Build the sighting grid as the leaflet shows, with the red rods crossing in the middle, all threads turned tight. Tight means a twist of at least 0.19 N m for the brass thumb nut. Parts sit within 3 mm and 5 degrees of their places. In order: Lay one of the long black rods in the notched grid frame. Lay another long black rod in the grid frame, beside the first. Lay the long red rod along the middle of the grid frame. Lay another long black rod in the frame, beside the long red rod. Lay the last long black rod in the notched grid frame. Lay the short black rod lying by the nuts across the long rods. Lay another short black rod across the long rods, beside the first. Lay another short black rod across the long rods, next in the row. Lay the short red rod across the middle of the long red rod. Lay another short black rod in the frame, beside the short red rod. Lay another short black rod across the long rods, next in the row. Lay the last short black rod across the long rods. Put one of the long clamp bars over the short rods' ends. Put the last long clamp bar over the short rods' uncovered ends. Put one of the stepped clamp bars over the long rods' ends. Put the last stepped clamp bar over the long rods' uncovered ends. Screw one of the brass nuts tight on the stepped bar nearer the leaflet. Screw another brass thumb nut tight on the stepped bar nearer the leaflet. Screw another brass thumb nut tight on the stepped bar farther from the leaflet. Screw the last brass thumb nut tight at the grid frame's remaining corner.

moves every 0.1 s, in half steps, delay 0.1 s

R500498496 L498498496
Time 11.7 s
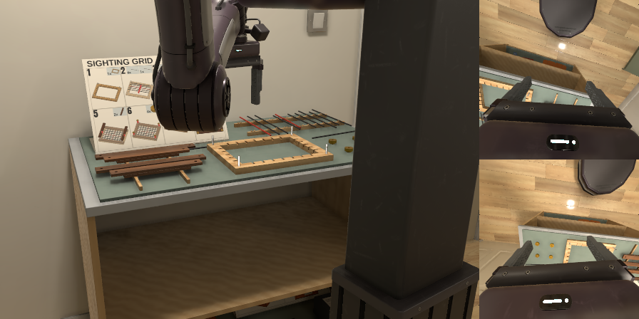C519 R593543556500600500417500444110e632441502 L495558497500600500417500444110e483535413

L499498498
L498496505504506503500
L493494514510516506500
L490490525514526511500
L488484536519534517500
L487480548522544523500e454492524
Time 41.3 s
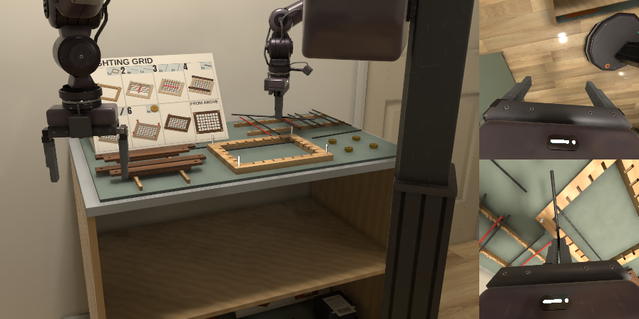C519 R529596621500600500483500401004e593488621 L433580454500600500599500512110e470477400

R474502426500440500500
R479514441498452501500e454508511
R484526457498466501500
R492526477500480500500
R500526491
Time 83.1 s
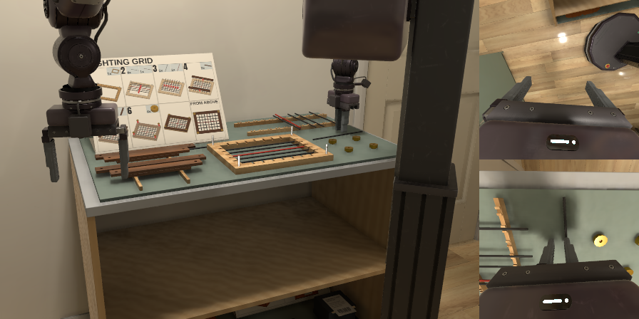C519 R585614648500600500546500411019e609480613 L432580454500600500599500512110e470477400

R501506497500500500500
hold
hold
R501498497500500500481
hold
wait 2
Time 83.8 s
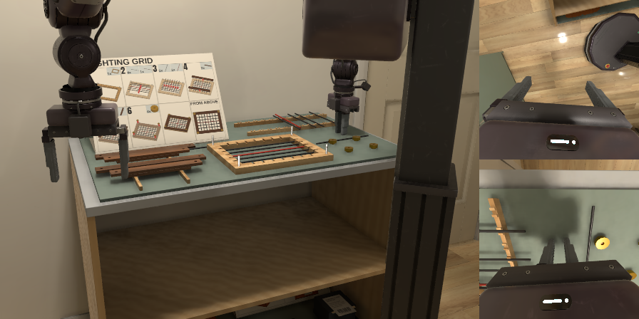C519 R585615648500600500546500411019e608481614 L432580454500600500599500512110e470477400

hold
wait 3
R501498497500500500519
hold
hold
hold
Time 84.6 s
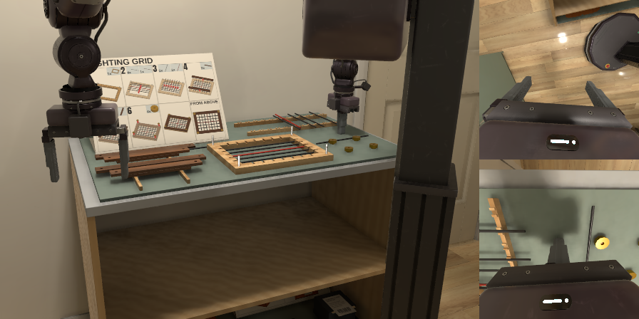C519 R585615648500600500546500411000e608481614 L432580454500600500599500512110e470477400

hold
hold
R502492499
R502480499
R501464497
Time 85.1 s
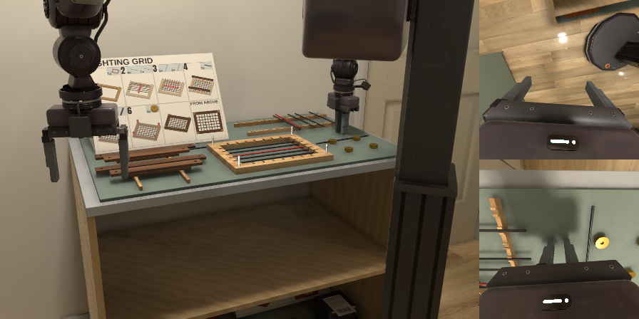C519 R585614648500600500546500411019e608481614 L432580454500600500599500512110e470477400

R501444497e536480474
R501442497
R501456497
R501474497
hold
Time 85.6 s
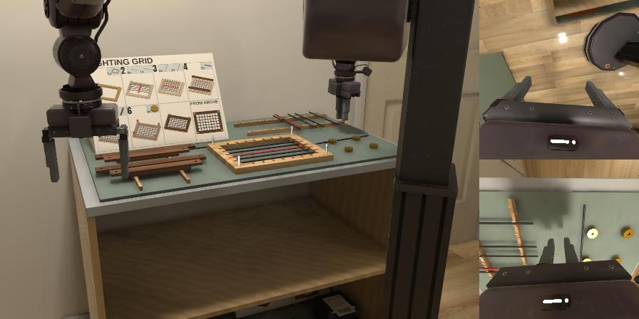C519 R585602647500600500546500411019e615476609 L433580454500600500599500512110e470477400

hold
hold
hold
R499498489
R495498476
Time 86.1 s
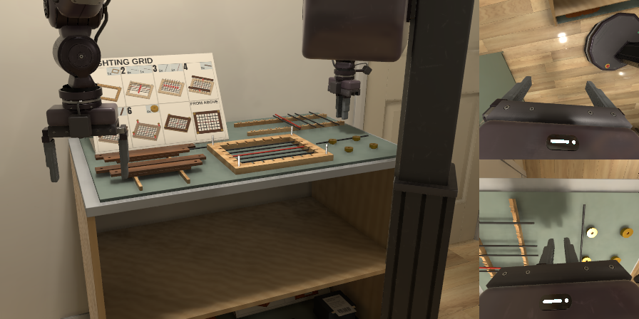C519 R585602647500600500546500411019e616476608 L432580454500600500599500512110e470477400

R490498456
R487498440500502500500
R483498431501504502500
R485498434e517496485
R489498452
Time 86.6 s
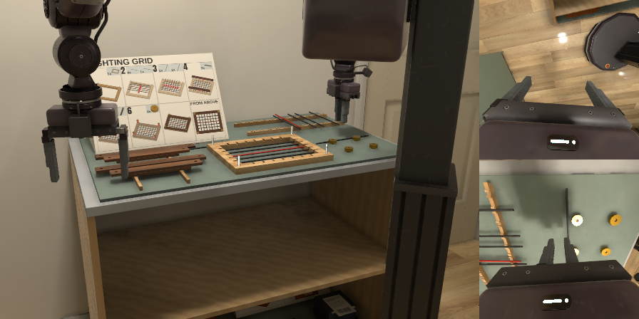C519 R582602634500600500545500411019e619473606 L432580454500600500599500512110e470477400

R494498472
R498500486
R499500494
hold
hold
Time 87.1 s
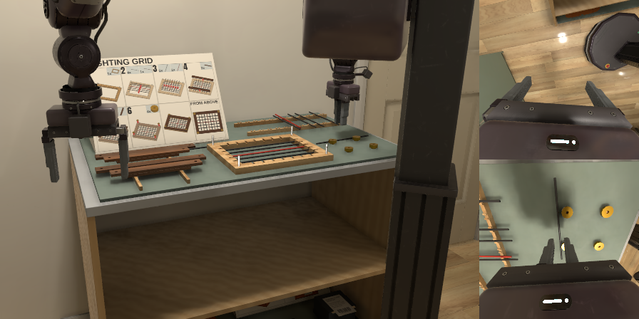C519 R580602628500600500545500410019e620473604 L432580454500600500599500512110e470477400

R501498497
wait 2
R501506497500502500500
R501516497
R502532499
R504542498
R501544497499500498500
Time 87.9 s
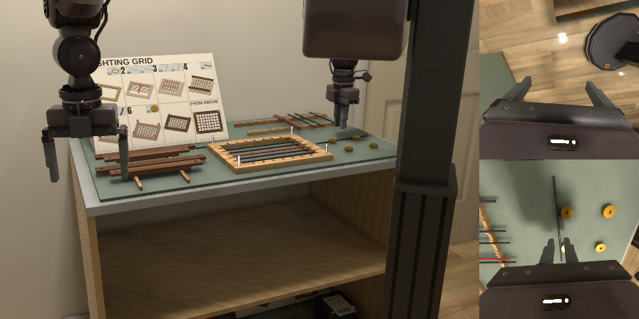C519 R580606628500600500544500410019e618475606 L432580454500600500599500512110e470477400

R501538497
R502528499
R502518499
hold
hold
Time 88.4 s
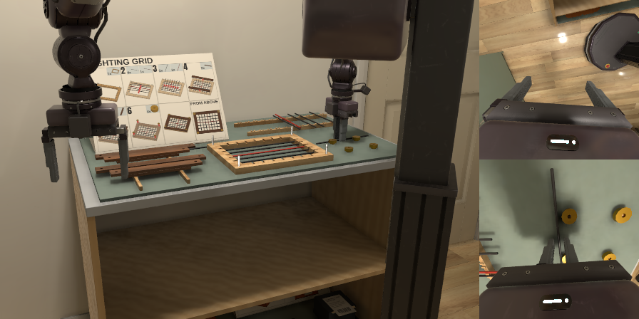C519 R580615628501600500544499410019e612479612 L432580454500600500599500512110e470477400

R503498496500502500481
hold
hold
hold
hold
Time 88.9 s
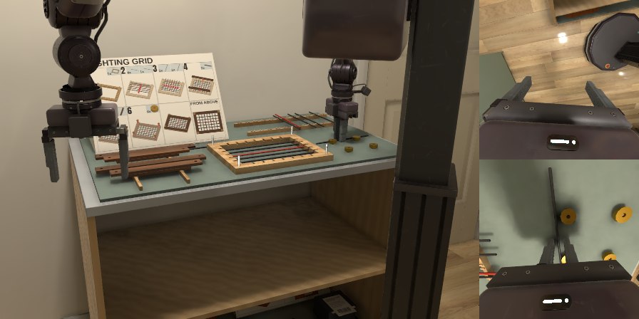C519 R580615628501600499543499410012e612479612 L432580454500600500599500512110e470477400

hold
hold
hold
R502486499
R502470499
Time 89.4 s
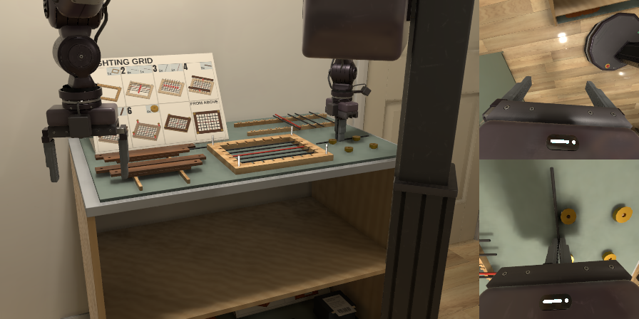C519 R580615628501600499543499410004e612479612 L432580454500600500599500512110e470477400

R501446497e538478469
R500428496500498500500
R494426492500490500500
R484436485500480500500
R468458475500466500500
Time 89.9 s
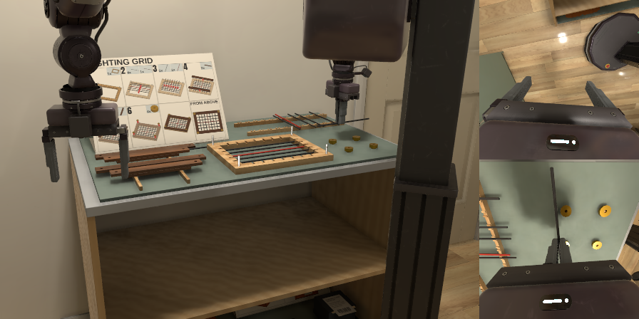C519 R579599627500600500548500412004e620473604 L433580454500600500599500512110e470477400

R457480465500452500500
R446492455500438500500
R439498449500430500500e475516527
R437500446500426500500e472520531
R435498447499424503500e464522532
